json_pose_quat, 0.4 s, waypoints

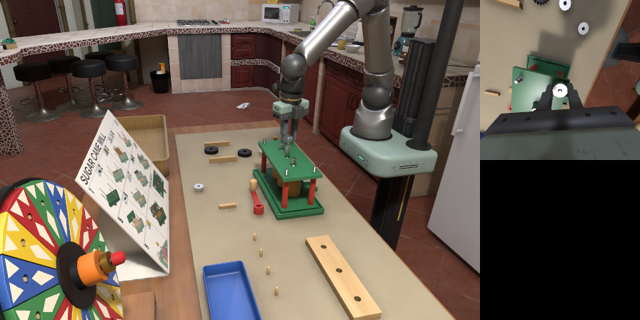R 466 187 152, 0 -1 -100, -94 -33 0, 27. Base. Camera 854 1173 592, -20 -87 -45, -98 22 1
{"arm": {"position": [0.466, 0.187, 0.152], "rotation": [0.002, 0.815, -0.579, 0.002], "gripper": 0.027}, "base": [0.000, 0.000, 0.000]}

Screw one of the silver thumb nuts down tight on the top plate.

{"arm": {"rotation": [0.003, 0.552, -0.834, 0.001], "gripper": 0.024}}
